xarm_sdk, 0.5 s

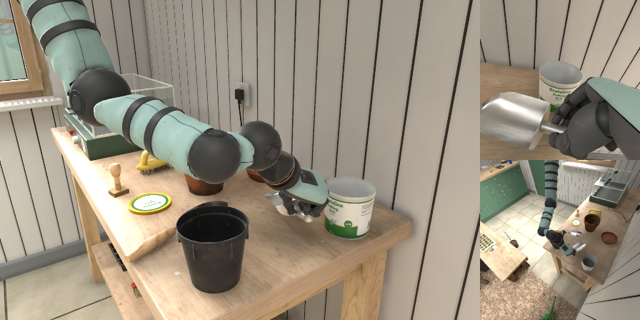R 333 381 98, -39 14 -91, 30 95 2, 9, tips 15 36 124, 22 61 125, 5 60 125, -12 41 58, -27 38 54. Base. Camera 817 -63 453, -79 50 -36, 55 84 -3
arm.set_servo_cartesian([332.6, 380.9, 98.3, 178.6, -24.7, 163.2])
arm.set_gripper_position(82)
arm.move_thumb(14.8, 36.0, 124.0)
arm.move_index(21.7, 60.7, 125.1)
arm.move_middle(5.0, 59.7, 124.7)
arm.move_ring(-11.5, 40.6, 57.8)
arm.move_little(-27.2, 38.0, 53.6)
base.move(0.0, 0.0, 0.0)

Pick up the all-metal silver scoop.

arm.set_servo_cartesian([371.4, 402.8, 190.9, 177.1, -10.6, 155.5])
arm.set_gripper_position(0)
arm.move_thumb(17.9, 60.1, 113.7)
arm.move_index(20.7, 46.9, 120.2)
arm.move_middle(5.0, 48.7, 119.2)
arm.move_ring(-11.5, 41.5, 56.6)
arm.move_little(-27.4, 39.7, 51.0)
base.move(-0.1, 0.0, 0.0)
